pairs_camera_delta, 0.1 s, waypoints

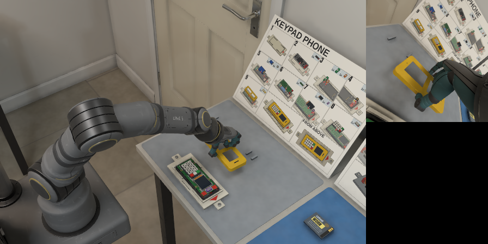R 119 81 1244, 3 70 71, 86 -39 34, 35, tips 13 6 96, 13 72 96, 6 37 54. Base. Camera 1843, -3 -70 -71

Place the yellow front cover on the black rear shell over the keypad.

position x=-50 y=+27 z=-37 rotation rx=-0.1 ry=+0.2 rz=+0.5 grip=-15 thumb thumb_x=+1 thumb_y=+12 thumb_z=-2 index index_x=+1 index_y=-11 index_z=-2 middle middle_x=+0 middle_y=+0 middle_z=+0 | base forward=+0 left=+0 turn_left=+0.0
